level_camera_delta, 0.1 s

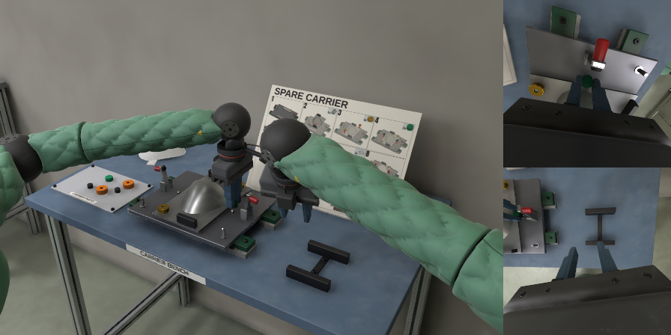R 83 552 821, 14 92 37, 94 0 -35, 37. L -51 648 1024, -1 100 0, -53 0 -85, 19. Base. Camera 726, 0 48 88, 100 1 0

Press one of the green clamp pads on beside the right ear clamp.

R500500500 L499504500500500500494 B500500500
